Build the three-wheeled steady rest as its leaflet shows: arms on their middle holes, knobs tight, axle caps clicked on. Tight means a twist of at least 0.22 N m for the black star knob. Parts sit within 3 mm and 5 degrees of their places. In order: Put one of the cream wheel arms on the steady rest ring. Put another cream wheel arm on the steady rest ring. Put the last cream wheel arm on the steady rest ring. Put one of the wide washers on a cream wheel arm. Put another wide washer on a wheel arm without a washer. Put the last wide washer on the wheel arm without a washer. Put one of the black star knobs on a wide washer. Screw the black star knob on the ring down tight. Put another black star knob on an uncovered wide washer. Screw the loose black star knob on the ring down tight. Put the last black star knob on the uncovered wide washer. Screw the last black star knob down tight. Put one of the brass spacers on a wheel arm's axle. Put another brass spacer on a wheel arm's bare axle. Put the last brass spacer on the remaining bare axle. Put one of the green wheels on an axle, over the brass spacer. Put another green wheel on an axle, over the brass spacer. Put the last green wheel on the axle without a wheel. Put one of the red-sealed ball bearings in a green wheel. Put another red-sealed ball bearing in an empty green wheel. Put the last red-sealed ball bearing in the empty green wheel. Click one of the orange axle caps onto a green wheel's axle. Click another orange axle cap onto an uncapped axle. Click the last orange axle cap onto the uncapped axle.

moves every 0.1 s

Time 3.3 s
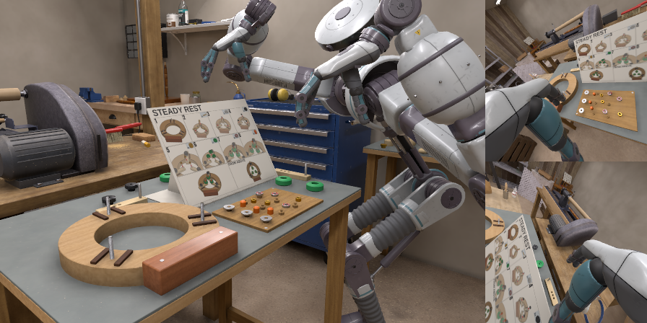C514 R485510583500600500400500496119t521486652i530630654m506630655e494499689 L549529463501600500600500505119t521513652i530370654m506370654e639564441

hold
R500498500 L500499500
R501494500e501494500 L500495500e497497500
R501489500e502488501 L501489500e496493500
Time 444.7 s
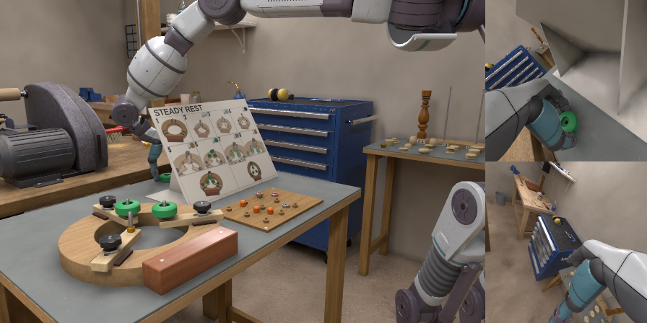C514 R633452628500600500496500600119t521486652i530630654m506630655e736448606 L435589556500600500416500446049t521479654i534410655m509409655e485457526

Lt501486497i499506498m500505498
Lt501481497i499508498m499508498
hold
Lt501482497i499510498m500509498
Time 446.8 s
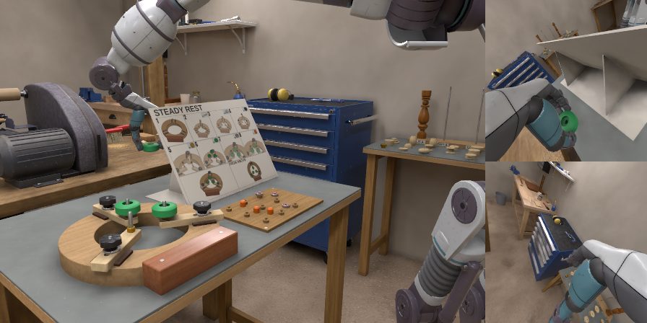C514 R633452628500600500496500600119t521486652i530630654m506630655e736448606 L423560544500600500416500446046t522476653i534411654m509409654e485441520

L469490454
L472494452e491522474
L477498449e492522475
L483500446e493518476
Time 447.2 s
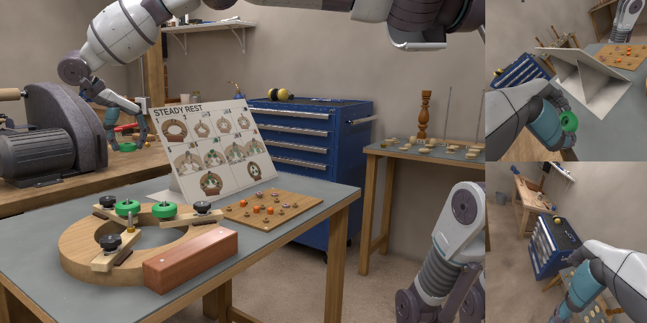C514 R633452628500600500496500600119t521486652i530630654m506630655e736449606 L411557524500600500416500446046t522476653i534411654m509409654e481449509

L490500445500502501500
L498501443499504501500
L505502444499505500500
L511501446499505500500
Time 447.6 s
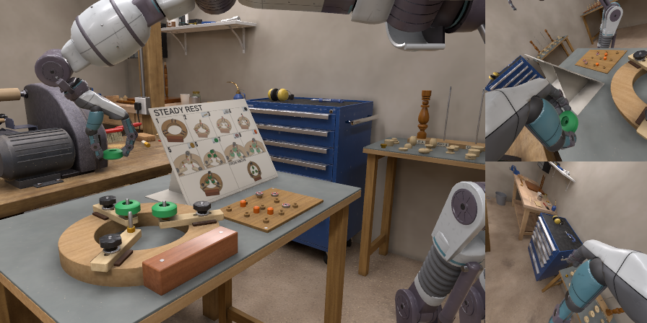C514 R632452628500600500496500600119t521486652i530630654m506630655e736448606 L409557501500600501413500450046t522476653i534411654m509409654e480451501

L516501447499505500500e500492500
L519500448499506500500e502491505
L521501448499506500500
L523500450499507500500
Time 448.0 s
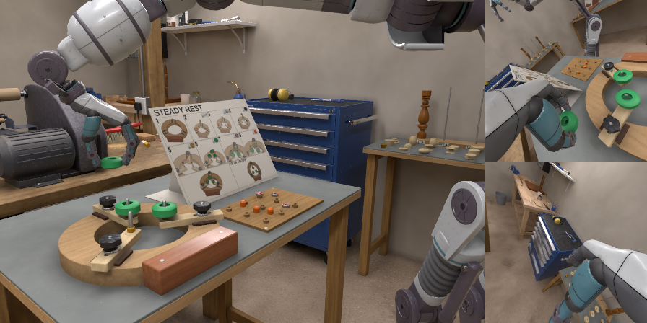C514 R633452628500600500496500600119t521486652i530630654m506630655e736448606 L416557482500600501410500456046t522476653i534411654m509409654e480447501

L524500450499507500500
L525499450499507500500
L526499450499507499500
L525499451499507499500
